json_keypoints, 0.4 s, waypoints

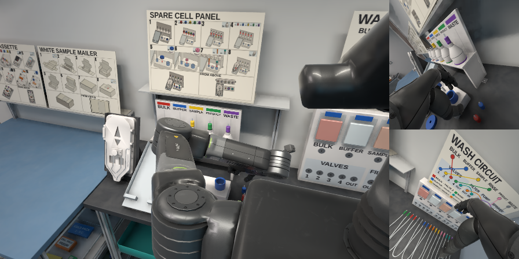R 449 -229 1344, -1 0 -100, 100 0 -1, 96, tips 15 -12 123, 21 106 124, 4 106 125, -13 107 122, -28 104 102. L 485 202 946, 24 16 -96, -49 -83 -26, 44, tips 15 -17 124, 24 -76 125, 6 -76 125, -10 -41 66, -21 -39 59. Base. Camera -209 125 1567, 80 28 -53, 32 -95 -2
{"right": {"points": [450.0, -229.0, 1464.4, 391.4, -228.7, 1344.7, 507.4, -228.8, 1344.1], "thumb": [15.0, -11.9, 123.1], "index": [21.1, 105.6, 124.2], "middle": [4.0, 106.2, 125.3], "ring": [-12.5, 106.7, 121.6], "little": [-28.2, 104.3, 102.2]}, "left": {"points": [456.8, 182.2, 1061.1, 469.8, 175.3, 937.8, 501.1, 228.4, 954.7], "thumb": [15.2, -17.4, 124.1], "index": [24.0, -76.4, 125.3], "middle": [6.2, -76.2, 125.2], "ring": [-10.3, -40.6, 65.7], "little": [-21.2, -39.2, 59.2]}, "base": [0.0, 0.0, 0.000]}

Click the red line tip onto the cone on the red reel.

{"right": {"points": [449.9, -229.6, 1464.3, 391.3, -229.5, 1344.6, 507.3, -229.5, 1344.0]}, "left": {"points": [437.9, 149.2, 1000.6, 452.3, 142.6, 877.5, 483.3, 195.8, 894.9], "thumb": [15.2, -17.0, 124.2], "middle": [6.1, -76.1, 125.2], "ring": [-10.3, -40.6, 65.4], "little": [-20.8, -39.3, 59.2]}, "base": [0.1, 0.2, 0.000]}
